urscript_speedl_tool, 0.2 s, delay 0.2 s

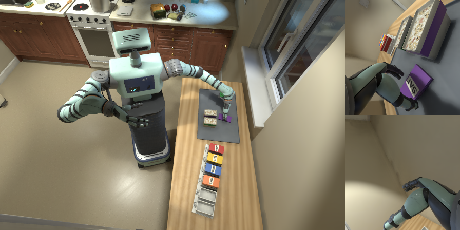R -102 584 394, 92 24 30, 34 -15 -93, 81, tips 13 -10 103, 18 89 104, 3 90 105. L 461 1239 817, 28 96 -9, 31 -1 95, 66, tips 12 0 104, 18 -78 105, 3 -78 105. Base. Camera 1279, 2 83 55, 100 -2 0

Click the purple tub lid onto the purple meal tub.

speedl(in_tool([0.000, 0.000, 0.000, 0.00, 0.00, 0.00]), a=5) # right
rq_move(0) # right
set_thumb([0.000, 0.000, 0.000]) # right
set_index([0.000, 0.000, 0.000]) # right
set_middle([0.000, 0.000, 0.000]) # right
speedl(in_tool([0.015, 0.002, 0.048, 0.00, 0.00, 0.00]), a=5) # left
rq_move(73) # left
set_thumb([0.003, -0.032, 0.000]) # left
set_index([0.000, 0.032, 0.000]) # left
set_middle([0.000, 0.031, 0.000]) # left
set_base([0.000, 0.000, 0.00])
